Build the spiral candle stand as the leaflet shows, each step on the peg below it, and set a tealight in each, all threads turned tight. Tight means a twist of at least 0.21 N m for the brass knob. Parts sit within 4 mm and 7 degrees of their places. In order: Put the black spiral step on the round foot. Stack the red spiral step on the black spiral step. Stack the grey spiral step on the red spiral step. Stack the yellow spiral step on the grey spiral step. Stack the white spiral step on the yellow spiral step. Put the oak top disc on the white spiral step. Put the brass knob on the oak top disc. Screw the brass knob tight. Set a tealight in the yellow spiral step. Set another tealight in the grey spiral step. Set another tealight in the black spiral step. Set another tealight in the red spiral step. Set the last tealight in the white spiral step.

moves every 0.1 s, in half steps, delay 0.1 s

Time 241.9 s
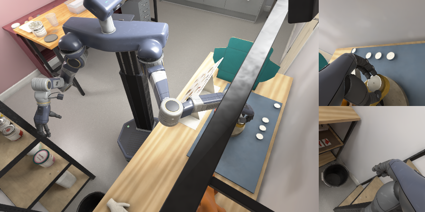C554 R344701372500600500478500403096t515488623i521606624m504606625r487607622l472604602e330701453 L601712379501600500401501485032t515477624i524431625m506430625r490457557l478458551e503646352

hold
hold
Lt501496500i500503500m500501500
Lt500499500i500501500m500501500
L499500503t500501500i500499500m500498500
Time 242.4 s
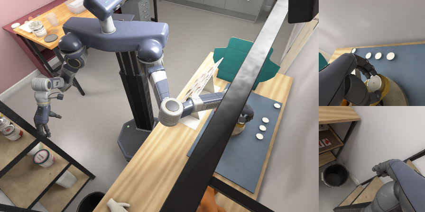C554 R344701372500600500478500403096t515488623i521606624m504606625r487607622l472604602e330701453 L601712379501600500401501485032t515477624i524431625m506430625r490457557l478458551e503646352

Lt500503500i500497500m500497500
Lt500504500i500496500m500496500
Lt500503500m500497500
Li500497500m500497500r500501502l501502502
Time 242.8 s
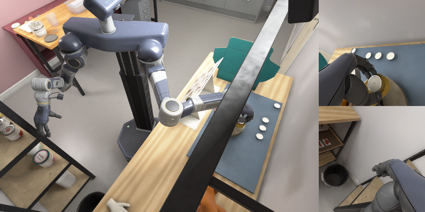C554 R344701372500600500478500403096t515488623i521606624m504606625r487607622l472604602e330701453 L601713379501600500401501485037t515480624i524428626m506428625r490457557l478458551e503647352

Lr500502506l501503503
L501490502t500502500i500497500m500497500r500502506l500501504
L503478501r500501503l500501503
L519466499500506500500t500503500i500496500m500497500r500500502
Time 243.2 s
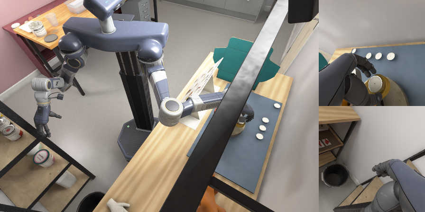C554 R344701372500600500478500403096t515488623i521606624m504606625r487607622l472604602e330701453 L601712379501600500401501485043t515482624i524424626m506424625r490459562l479461554e503646352

L544458490498514501500r500500502l500500502e540476514
L572468485498520501500l500500502e565478525
L594490480501526502500r500500502e583496537
L593524479501526502500r500500502l500500502e586516544
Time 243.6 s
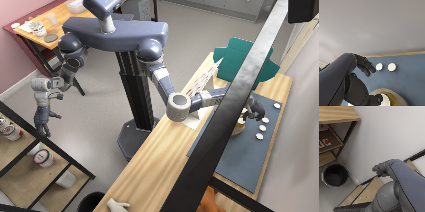C554 R344702372500600500478500403096t515488623i521606624m504606625r487607622l472604602e331701453 L613704376501600500400501496049t515485624i524421626m506421625r490459564l478461557e511642355

L580560480498524501500e574534547
L565586484497520499500l501500502e560552546
L551600487499516498500e552560548
L537594491499512498500
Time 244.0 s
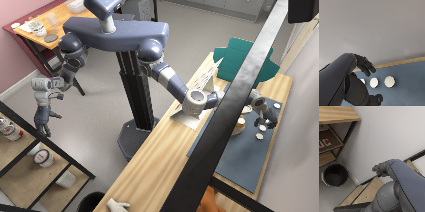C554 R344701372500600500478500403096t515488623i521606624m504606625r487607622l472604602e331701453 L629716372499600500401499512050t515485624i524420626m506421625r490459566l478461559e529649365

L526572496497508499500
L516542498
L506516500
L498502501
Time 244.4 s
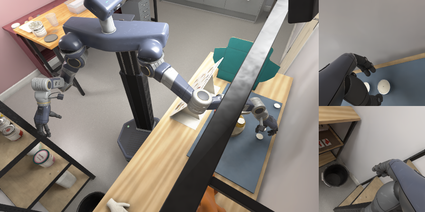C554 R344701372500600500478500403096t515488623i521606624m504606625r487607622l472604602e330701453 L636732370499600500402499519050t515485624i524420626m506421625r490459566l479461560e536659374

hold
hold
L498508501
L499518503
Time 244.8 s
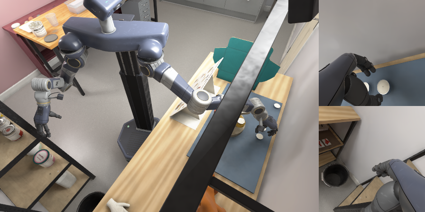C554 R344701372500600500478500403096t515488623i521606624m504606625r487607622l472604602e330701453 L635732370500600500402500519050t515485624i524420626m506421625r490459566l479461560e536660374

L499528503502502499500
L499532503
L499532503499500498500
L499528503
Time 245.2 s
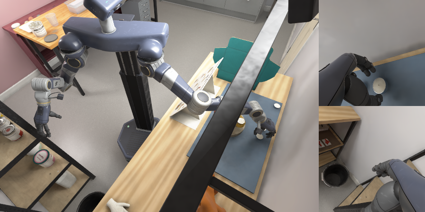C554 R344701372500600500478500403096t515488623i521606624m504606625r487607622l472604602e330701453 L636739370500600501402500519050t515485624i524420626m506421625r490459566l479461560e537663376

L498520501
L496512502
L499504503
L499500503
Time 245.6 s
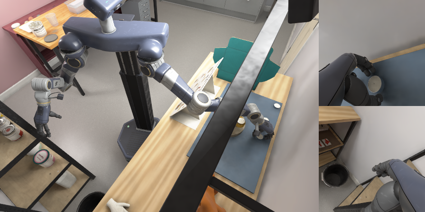C554 R344701372500600500478500403096t515488623i521606624m504606625r487607622l472604602e330701453 L635743370500600500402500519050t515485624i524420626m506421625r490459566l479461560e537667377

hold
Lt500496500i500505500m500504500
Lt500495500m500505500
Li500506500m500505500
Lt500496500i500506500m500505500
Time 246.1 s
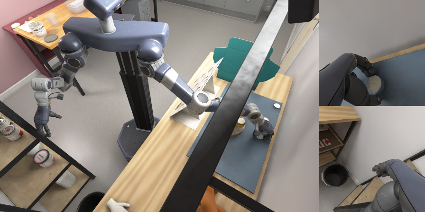C554 R344701372500600500478500403096t515488623i521606624m504606625r487607622l472604602e330701453 L636744370500600500402500519045t515483624i524423626m506423625r490459566l479461560e537667377

Lt500496500i500506500m500505500
Lt500496500i500506500m500505500
Lt500499500i500501500m500505500
Li499502500m500501500
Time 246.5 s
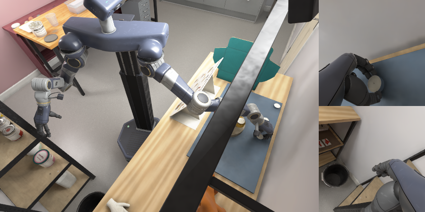C554 R344701372500600500478500403096t515488623i521606624m504606625r487607622l472604602e330701453 L635744370500600500402500519034t515479625i524430626m506430625r490459566l479461560e537667377

Lt501494499i499504499m500501499r500500499l500500499
Lt501489498i499506498m500503498r500500497l500500497
Lt501490498
Lt501490498m500504499r500500497l501500497
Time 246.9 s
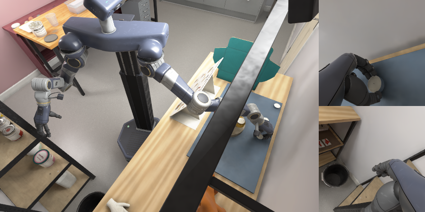C554 R344701372500600500478500403096t515488623i521606624m504606625r487607622l472604602e330701453 L635744370500600500402500519033t515479624i524431626m506431625r490459565l479461558e537667377

Lr500500497l501499497
Lr500500497
Lr500500497l500500498
L499494503r500500497l500500498
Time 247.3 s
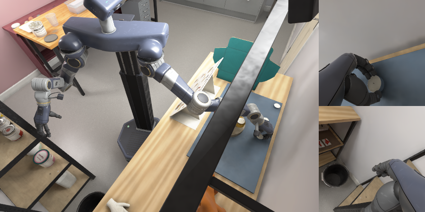C554 R344701372500600500478500403096t515488623i521606624m504606625r487607622l472604602e330701453 L635744370500600500402500519032t515478624i524431625m506431625r490460561l479460555e537667377

L499478503e499482492
L496458500500498500500e494470481
L485436491500490500500r499499498l500499499e478464462
L469422478498480501500e455462445
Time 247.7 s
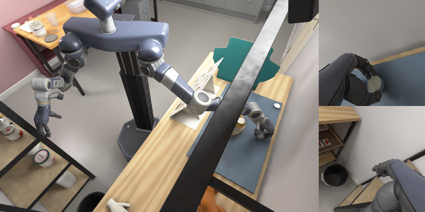C554 R344701372500600500478500403096t515488623i521606624m504606625r487607622l472604602e330701453 L636741370500600500402500519032t515478624i524431625m506431625r491460558l479460553e537663375

L446426460497464499500e428476430
L428438446497450497500t500491498r500499499l500499499
L418452443497442497500
L419458451497438497500
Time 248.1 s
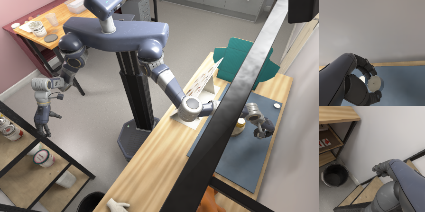C554 R344701372500600500477500403096t515488623i521606624m504606625r487607622l472604602e330701453 L627726363501600498400501498032t515478624i524431625m506431625r490459557l479459552e521658361

L424466464496438495500r500498499
L427472476496438495500e442516481
L429482491498436496500e454514489
L432488504500436496500e465512493
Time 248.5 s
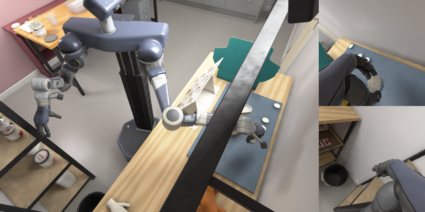C554 R344701372500600500478500403096t515488623i521606624m504606625r487607622l472604602e330701453 L608717353506600496414504449032t514478624i524431625m506431625r490457556l478458551e504663354

L438494522500438496500e474510496
L442494537500438496500e481504497
L447490555500438496500
L450486568500438496500
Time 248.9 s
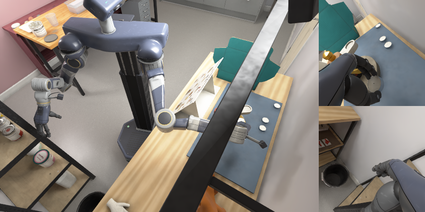C554 R344702372500600500478500403096t515488623i521606624m504606625r487607622l472604602e330701453 L596715355511599499442506419032t514478624i524431625m506431625r490457556l478458551e497665353

L454482582502438495500
L456482588503438497500e503498501
L463490587503444497500e512496502
L470498578503452497500
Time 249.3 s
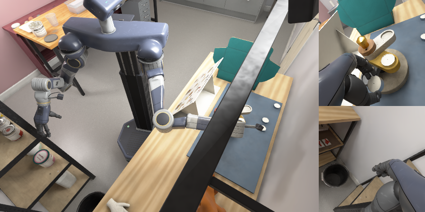C554 R344701372500600500478500403096t515488623i521606624m504606625r487607622l472604602e330702453 L586712370514599505485508401032t514478624i524431625m506431625r490457556l478458551e496665353

L480510552502470499500
L491518525500486500500
L498512510
L499504503
